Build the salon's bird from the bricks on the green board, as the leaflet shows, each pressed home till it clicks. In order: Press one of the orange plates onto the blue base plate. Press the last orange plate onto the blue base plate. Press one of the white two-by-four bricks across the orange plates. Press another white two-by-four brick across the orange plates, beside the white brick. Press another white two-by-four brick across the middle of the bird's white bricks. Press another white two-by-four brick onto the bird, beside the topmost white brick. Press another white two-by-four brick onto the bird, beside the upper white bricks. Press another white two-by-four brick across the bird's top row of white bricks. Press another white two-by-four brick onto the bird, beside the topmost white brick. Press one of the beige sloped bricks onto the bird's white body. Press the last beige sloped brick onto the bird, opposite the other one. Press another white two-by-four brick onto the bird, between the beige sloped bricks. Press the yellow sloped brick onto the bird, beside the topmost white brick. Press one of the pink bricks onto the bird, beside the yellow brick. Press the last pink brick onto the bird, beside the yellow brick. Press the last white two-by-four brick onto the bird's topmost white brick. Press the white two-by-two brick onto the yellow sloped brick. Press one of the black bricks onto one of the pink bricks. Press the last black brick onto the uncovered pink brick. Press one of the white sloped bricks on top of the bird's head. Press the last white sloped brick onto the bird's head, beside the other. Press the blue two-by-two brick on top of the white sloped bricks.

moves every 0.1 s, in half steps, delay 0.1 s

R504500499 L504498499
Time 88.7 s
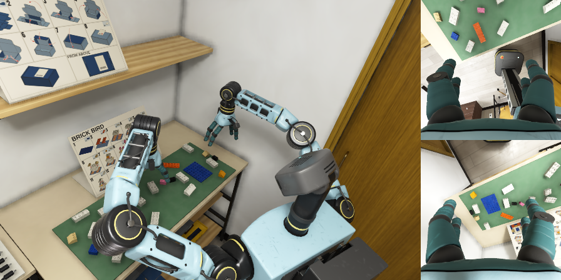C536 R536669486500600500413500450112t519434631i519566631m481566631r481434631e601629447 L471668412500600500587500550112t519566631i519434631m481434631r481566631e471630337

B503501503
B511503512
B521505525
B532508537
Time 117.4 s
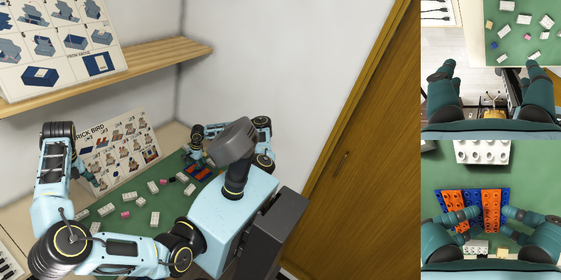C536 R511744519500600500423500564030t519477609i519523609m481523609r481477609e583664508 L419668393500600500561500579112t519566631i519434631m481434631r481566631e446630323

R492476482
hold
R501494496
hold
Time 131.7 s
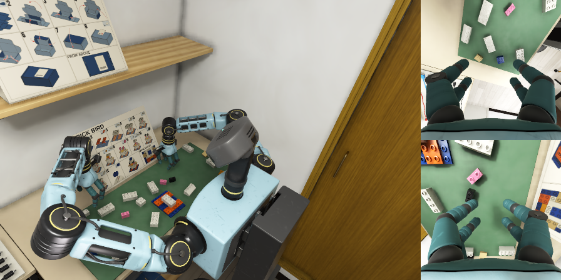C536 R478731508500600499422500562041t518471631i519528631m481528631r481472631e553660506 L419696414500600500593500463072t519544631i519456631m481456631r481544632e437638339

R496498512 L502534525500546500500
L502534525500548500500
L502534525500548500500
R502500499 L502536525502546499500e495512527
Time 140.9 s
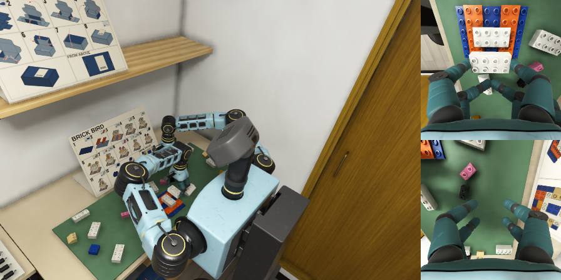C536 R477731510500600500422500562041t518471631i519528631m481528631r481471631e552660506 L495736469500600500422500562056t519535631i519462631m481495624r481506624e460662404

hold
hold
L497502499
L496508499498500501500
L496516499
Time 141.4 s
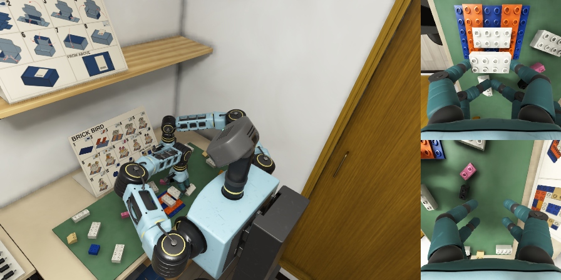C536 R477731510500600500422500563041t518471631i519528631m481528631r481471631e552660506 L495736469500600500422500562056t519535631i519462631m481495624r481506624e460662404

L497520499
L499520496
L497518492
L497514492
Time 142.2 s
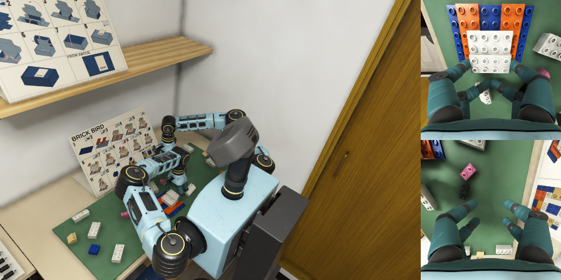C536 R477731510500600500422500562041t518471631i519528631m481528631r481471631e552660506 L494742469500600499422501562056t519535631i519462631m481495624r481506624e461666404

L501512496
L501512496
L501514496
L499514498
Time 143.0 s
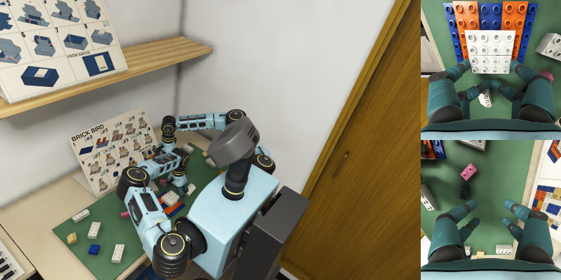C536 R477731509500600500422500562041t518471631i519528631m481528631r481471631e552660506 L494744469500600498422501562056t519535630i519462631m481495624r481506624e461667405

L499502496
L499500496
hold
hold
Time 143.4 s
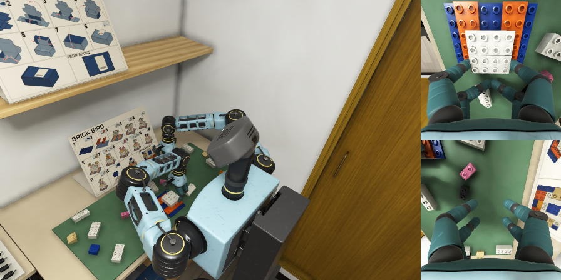C536 R477731510500600500422500563041t518471631i519528631m481528631r481471631e552660506 L494743469500600498422501562056t519535630i519462631m481495624r481506624e461667404

L501500497t500476495i500537490m500510495r500490495
Lt500492499i500513498m500503498r500497498
L501498497t500501500i500499500m500499500r500501500
L501496496t500503500i500497500m500497500r500503500
L501488496t500505500i500496500m500496500r500504500
L499478498t500513500i500487500m500472505r500528505
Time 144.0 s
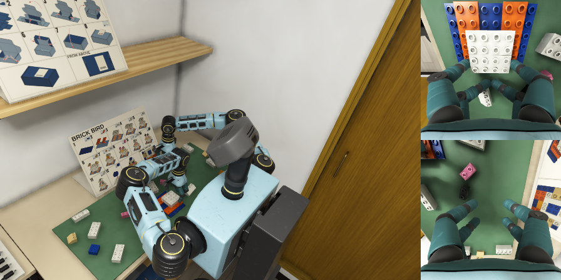C536 R477731510500600500422500562041t518471631i519528631m481528631r481471631e552660506 L494743469500600499422501562064t519539630i519459631m481492624r481509625e460666404

L499466498t500511500i500490500m500469506r500531506e499478498
L495458498500498500500t500501501i500498500m500476505r500523505
L485458493500492500500t500498501i500501500m500483502r500516502
L469464490500484500500t500497500i500504500m500490501r500510500
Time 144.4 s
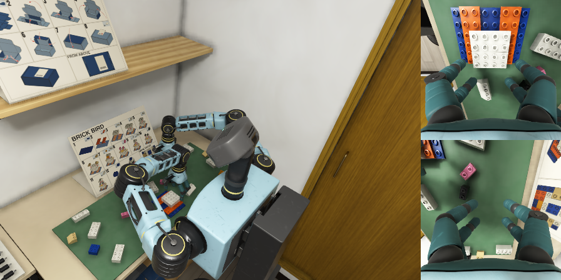C536 R477731510500600500422500562041t518471631i519528631m481528631r481471631e552660506 L493736469500600499421500561077t519546631i519452631m481463631r481537631e460662403

L448472484500474500500i500504500r500507500
L432476481500466500500i500503500
L422482476500460500500m500498500
L416486476500458500500
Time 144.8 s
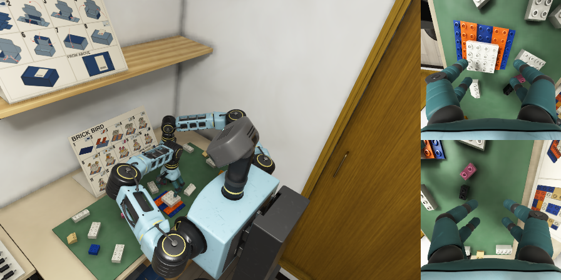C536 R477731510500600500422500562041t518471631i519528631m481528631r481471631e552660506 L483732466500600499411500545073t519545631i519455631m481457631r481544631e453660398

L413490475500456500500e463488462
R501498496 L411492476500456500500
R502498487500496500500 L411494476500456500500
R501500472500494500500 L411496476500456500500
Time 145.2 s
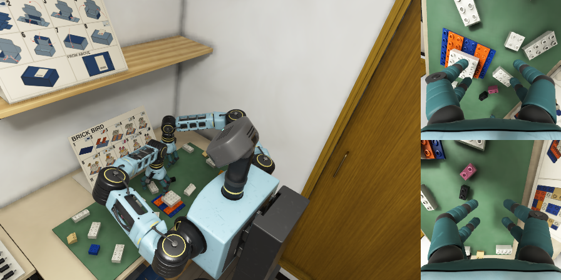C536 R477731509500600500422500562041t518471631i519529631m481528631r481471631e552660506 L467731462501600500402501520073t519545631i519455631m481456631r481544631e447658391

R499500448500486500500 L411498476501456502500
R499500424500480500500 L413500475501456502500
R498500397500472500500 L413500475501458502500
R498502378500466500500 L415500474500458500500e483500474
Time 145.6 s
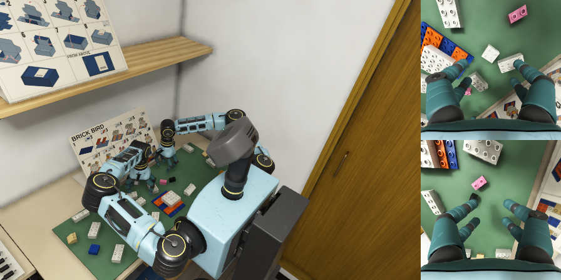C536 R477731498500600500415500553041t518471631i519529631m481528631r481471631e552659505 L452731459501600500400501493073t519545631i519455631m481456631r481544631e442658384

R498504365500464500500 L420500477500460500500
R498506361499462498500e454494482 L430500480501464502500
R498506361497462499500e445494477 L444502484501472502500
R498506361497462499500 L455502486499478503500
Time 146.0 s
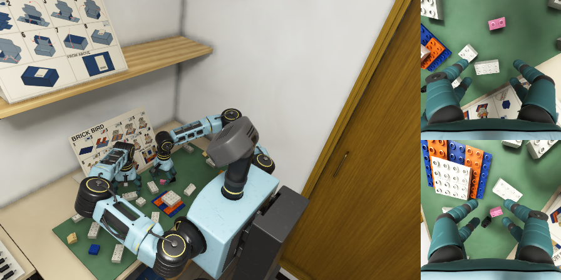C536 R476733474500600501405500533041t518471631i519529631m481528631r481471631e545658503 L439731455500600500404501471073t519545631i519455631m481456631r481544631e439658380

R498508361498462501500 L469500490498484501500
R498510361498464501500 L481500494500490500500
R498512372498466501500
R498514384498468501500 L499500498501498502500
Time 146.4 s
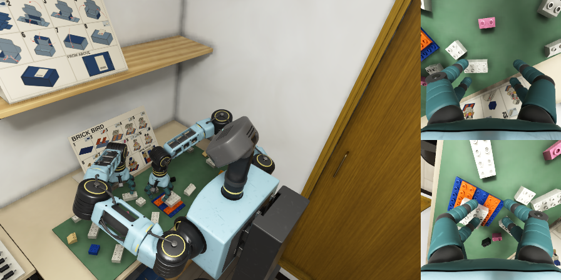C536 R476734450500600500401500511041t518471631i519529631m481528631r481471631e533658496 L434731454501600500407501464073t519545631i519455631m481456631r481544631e439659380

R499516405498474501500 L501498497
R501516423498480501500
R501516449500486500500 L502498499
R502514470
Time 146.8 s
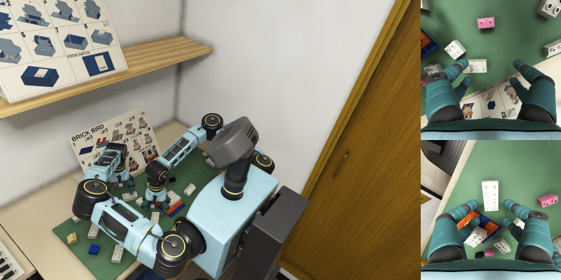C536 R475737436500600500400500497041t518471631i519529631m481528631r481471631e525660490 L434731454500600500407500464073t519545631i519455631m481456631r481544631e439659380

R502510487500496500500
hold
hold
hold
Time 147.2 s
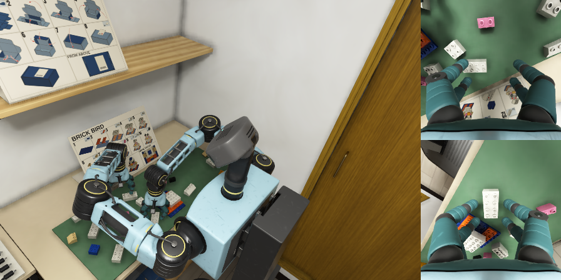C536 R475739434500600500400500495041t518471631i519529631m481528631r481471631e524661489 L434731454500600500407500464073t519545631i519455631m481456631r481544631e439659380

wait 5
R503508501
R503518501
R503530501
R502534499
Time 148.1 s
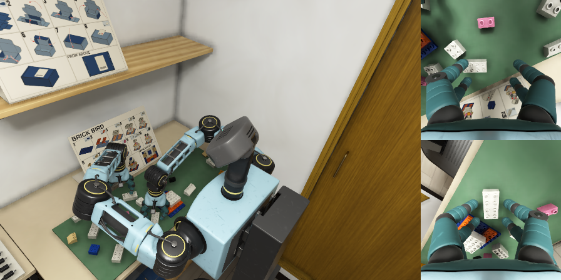C536 R475741434500600500400500495041t518471631i519529631m481528631r481471631e523662489 L434731454500600500407500464073t519545631i519455631m481456631r481544631e439659380

R502530499
R501522497t500505500i500495500m500495500r500505500
R502514499
R502508499t500505500m500495500r500505500
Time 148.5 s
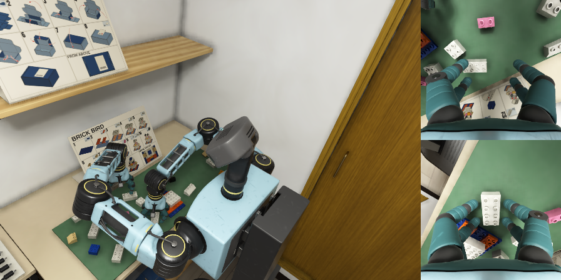C536 R475746434500600500400500495037t518474631i519526631m481526631r481473631e523665488 L434731454500600500407500464073t519545631i519455631m481456631r481544631e439659380

Rt500505500i500495500m500495500r500505500
Rt500505500i500495500m500495500r500505500
Rt500501500i500499500m500499500r500501500
Rt500510496i500485495m500484494r500515495
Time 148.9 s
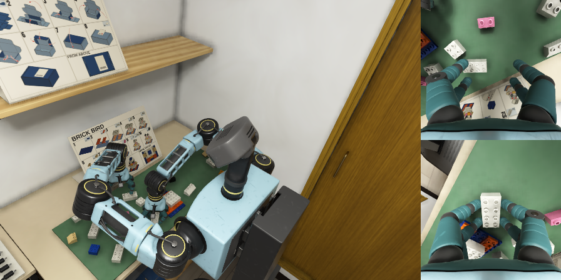C536 R475746435500600500400500495029t518478632i519523631m481523632r481477631e523665488 L434731454500600500407500464073t519545631i519455631m481456631r481544631e439659380

Rt500519492i500472488m500471487r500528488
Rt500523489i500467483m500466482r500533483
R504490499t500522490i500467483
R504478499i500466482m500465481r500533483e503482501
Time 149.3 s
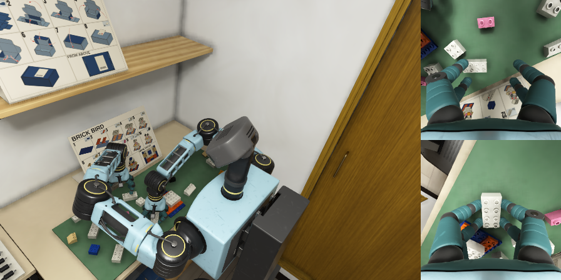C536 R475746435500600500400500495025t518480630i519522631m481521631r481480630e523665488 L434731454500600500407500464073t519545631i519455631m481456631r481544631e439659380

R503462503500502500500t500523490i500464481m500463480r500534482
R505450509500506500500i500463480m500463479r500535481
R511448519500514500500
R517454530500524500500
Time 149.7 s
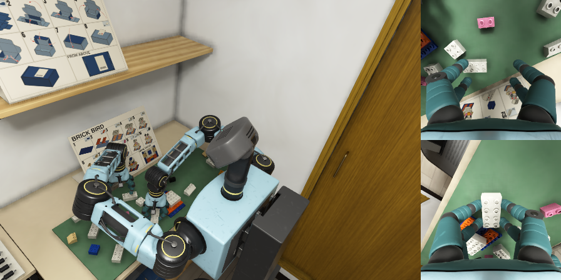C536 R476739436500600500400500499025t518480630i519521631m481521631r481480630e525660490 L434731454500600500407500464073t519545631i519455631m481456631r481544631e439659380

R525464542500532500500
R528470552500540500500
R530478557500544500500
R531484559499544498500
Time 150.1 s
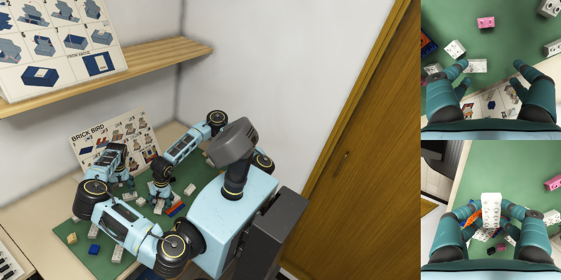C536 R480733444499600500402499521025t518480630i519521631m481521631r481480630e533657496 L434731454500600500407500464073t519545631i519455631m481456631r481544631e439659380

R534492560499544498500
R531496559502544499500
R530500555502542499500
R525504548502538499500
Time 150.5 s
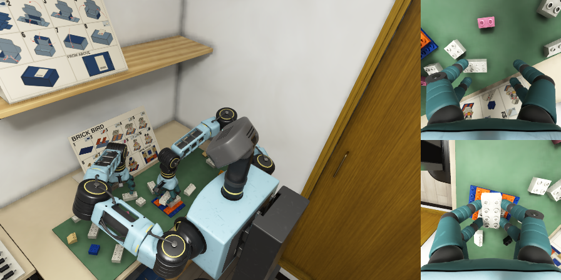C536 R486732455500600500411500546025t518480630i519521631m481521631r481480630e543656502 L434731454500600500407500464073t519545631i519455631m481456631r481544631e439659380

R522508539500530500500
R517512530500524500500
R514512521502516499500
R508512512502510499500
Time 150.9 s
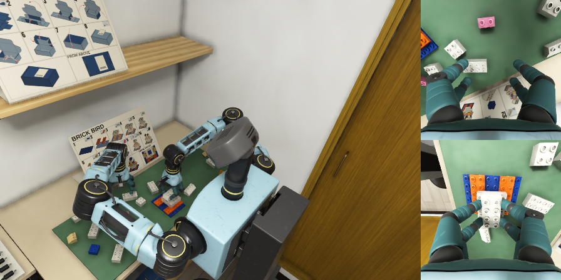C536 R489734461500600500420500560025t518480630i519521631m481521631r481480630e549657504 L434731454500600500407500464073t519545631i519455631m481456631r481544631e439659380

R504508505
hold
hold
hold
R503502497
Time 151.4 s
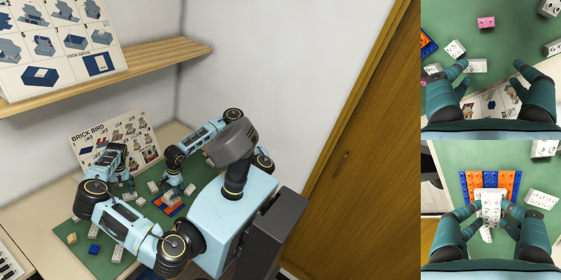C536 R489735462500600500421500561025t518480630i519521631m481521631r481480630e549658504 L434731454500600500407500464073t519545631i519455631m481456631r481544631e439659380

R504504494503500501500e495494498
R502508495
R501508497
R501510497501500502500
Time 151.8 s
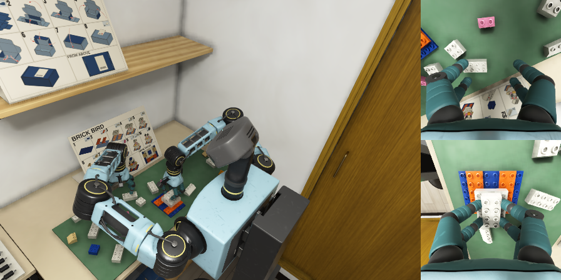C536 R489736462499600501421499561025t518480630i519521631m481521631r481480630e548657504 L434731454500600500407500464073t519545631i519455631m481456631r481544631e439659380

R502510499
R502512499
R502516499
R501518497
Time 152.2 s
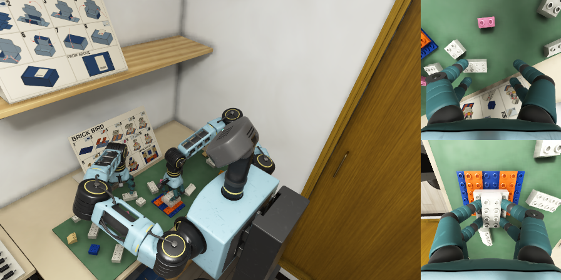C536 R490738462499600501421498561025t518480630i519521631m481521631r481480630e548658504 L434731454500600500407500464073t519545631i519455631m481456631r481544631e439659380

R502524499
R502526499
R502526499
Rt500524489
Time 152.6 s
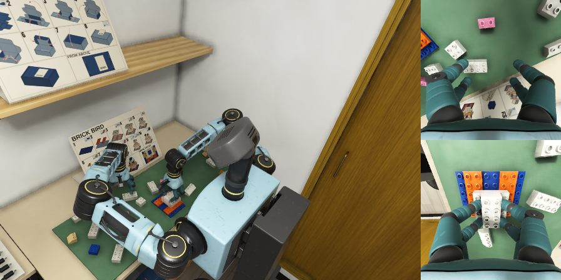C536 R490739462498600502421498561025t518481630i519521630m481521631r481480630e548659504 L434731454500600500407500464073t519545631i519455631m481456631r481544631e439659380

R502522499
R502512499
R502502499
R502500499
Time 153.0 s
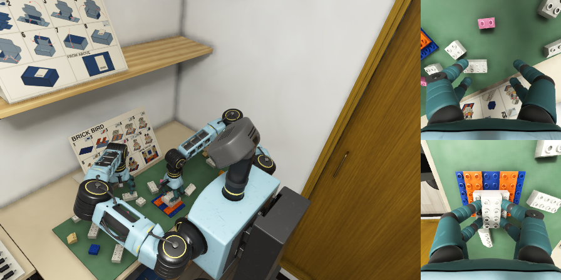C536 R490739462499600502421498561025t518481630i519521631m481521631r481480630e548659504 L434731454500600500407500464073t519545631i519455631m481456631r481544631e439659380

hold
hold
hold
hold
R501500497t500518493i500471487m500471487r500528487 L506504504
